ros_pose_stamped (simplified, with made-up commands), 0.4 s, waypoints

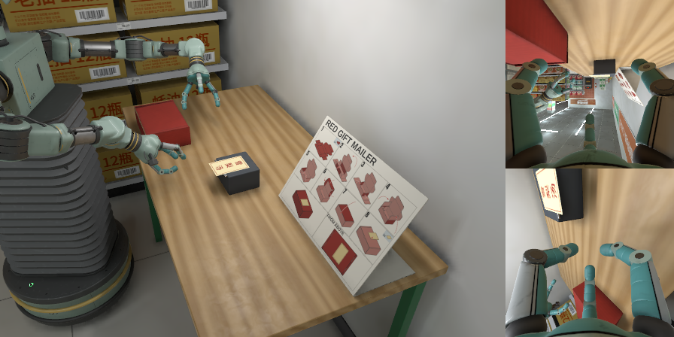R 609 -222 83, 70 31 -64, -71 24 -67, 37, tips 0 -28 145, 23 13 145, -22 13 145. L 665 99 144, 14 -81 -57, 81 43 -41, 133, tips 0 74 146, 65 -38 147, -65 -37 146. Base. Camera 842 -1321 828, 1 82 -58, 100 -1 0
right_pose: {position: {x: 0.6094, y: -0.2219, z: 0.0827}, orientation: {x: -0.603, y: 0.674, z: -0.130, w: 0.406}}
right_gripper: {position: 0.0372}
right_thumb: {thumb_x: 0.0000, thumb_y: -0.0282, thumb_z: 0.1452}
right_index: {index_x: 0.0227, index_y: 0.0131, index_z: 0.1446}
right_middle: {middle_x: -0.0220, middle_y: 0.0129, middle_z: 0.1445}
left_pose: {position: {x: 0.6648, y: 0.0986, z: 0.1443}, orientation: {x: 0.377, y: 0.803, z: -0.379, w: 0.264}}
left_gripper: {position: 0.1327}
left_thumb: {thumb_x: 0.0000, thumb_y: 0.0738, thumb_z: 0.1464}
left_index: {index_x: 0.0647, index_y: -0.0378, index_z: 0.1467}
left_middle: {middle_x: -0.0645, middle_y: -0.0369, middle_z: 0.1464}
base: {forward: 0.0000, left: 0.0000, turn_left: 0.000}

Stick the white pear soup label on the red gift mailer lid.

right_pose: {position: {x: 0.6586, y: -0.2700, z: 0.0717}, orientation: {x: -0.684, y: 0.531, z: -0.153, w: 0.476}}
right_gripper: {position: 0.0362}
right_thumb: {thumb_x: 0.0000, thumb_y: -0.0278, thumb_z: 0.1467}
right_index: {index_x: 0.0242, index_y: 0.0141, index_z: 0.1465}
right_middle: {middle_x: -0.0237, middle_y: 0.0141, middle_z: 0.1465}
left_pose: {position: {x: 0.6648, y: 0.0986, z: 0.1440}, orientation: {x: 0.377, y: 0.802, z: -0.380, w: 0.264}}
left_gripper: {position: 0.1325}
left_thumb: {thumb_x: 0.0000, thumb_y: 0.0734, thumb_z: 0.1462}
left_index: {index_x: 0.0645, index_y: -0.0375, index_z: 0.1468}
left_middle: {middle_x: -0.0646, middle_y: -0.0368, middle_z: 0.1464}
base: {forward: 0.0001, left: 0.0000, turn_left: 0.000}
